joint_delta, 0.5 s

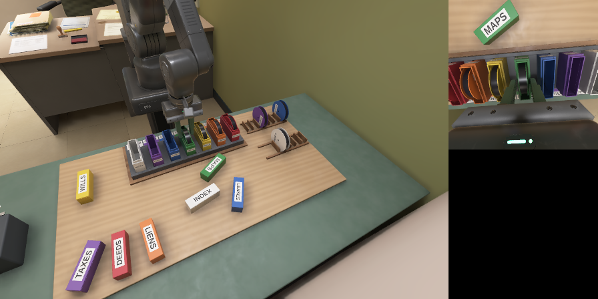R joints -13 35 108 -1 37 12, 449 17 100, 0 -1 -100, 2 -100 1, 29. Torso joints 459. Base. Camera 942 -90 575, -59 31 -75, 42 91 4

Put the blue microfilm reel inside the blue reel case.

R471453486501562527507 B500500500
